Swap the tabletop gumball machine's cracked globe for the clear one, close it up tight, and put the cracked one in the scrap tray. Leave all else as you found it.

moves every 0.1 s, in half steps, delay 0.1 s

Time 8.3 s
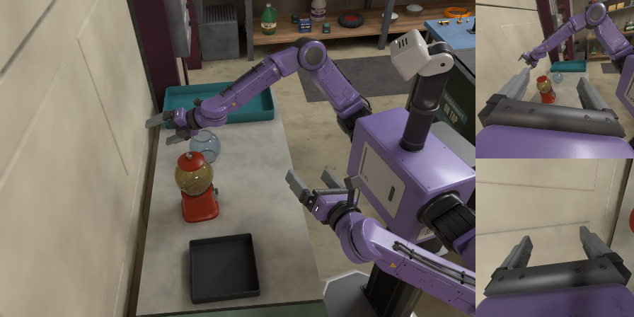C543 R418700494411543515545588514094e540650518 L527668409461507592586538534094e623683326

R510520541470562473500e453542505
R516528538469556466500e453546508
R526534534464552462500e455548509
R534538525461548459500e459546510
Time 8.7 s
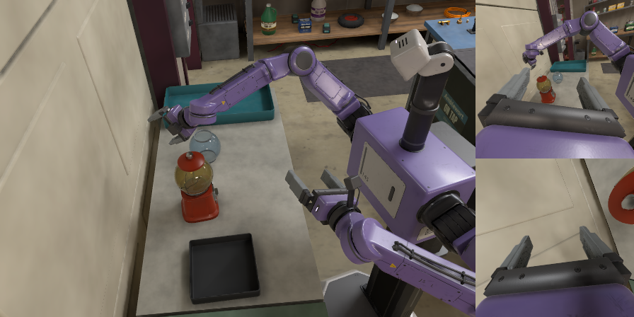C543 R420704501430561537556579476094e532657520 L527668409461507592586538534094e623683326

R541540518460544458500e462546510
R545540511460538458500e468544510
R545536505460534458500e473542510
R544530501460528461500e476538510
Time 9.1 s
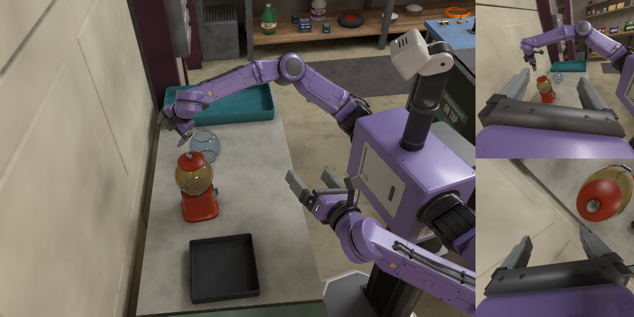C543 R427711504459584535562553443094e525666522 L527668409461507592586538534094e623683326

R541522498461524465500e479534510
R538518498464522468500e485530510
R532512495469518472500e487528507
R527508495473514476500e489522506
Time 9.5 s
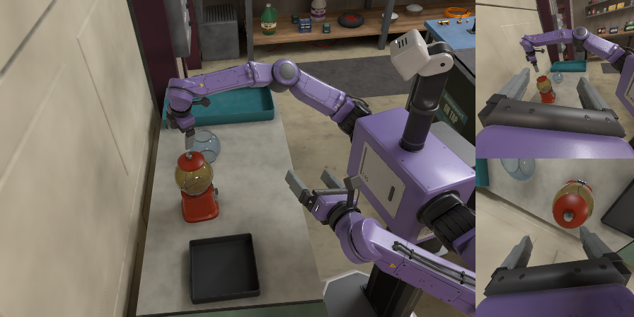C543 R435715504485597517560523423094e521672524 L526668409461507592586538534094e623683326

R523506494479510482500e492518506
R516502496483508486500
R511502497489506492500
hold
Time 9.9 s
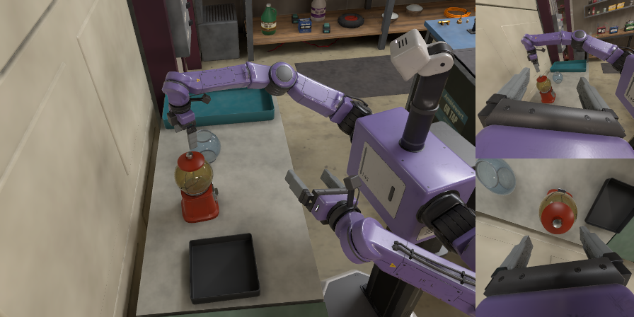C543 R439717503498600503555503417094e520675525 L526668409461507592586538534094e623683326

hold
hold
hold
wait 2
R500512500500514500460
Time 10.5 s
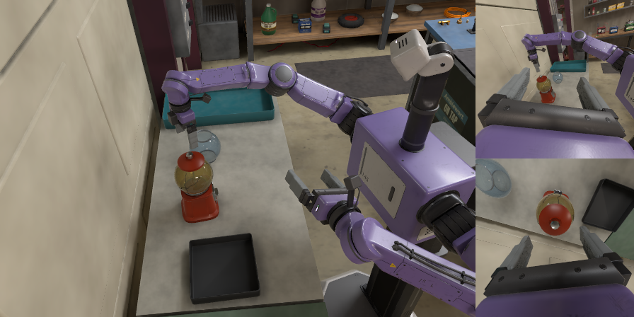C543 R440717503500600500554500416094e520676525 L527668409461507592586538534094e623683326

R500528500500528500460
R500552500500538500470
R500568500500538500500
R500572500499538499500
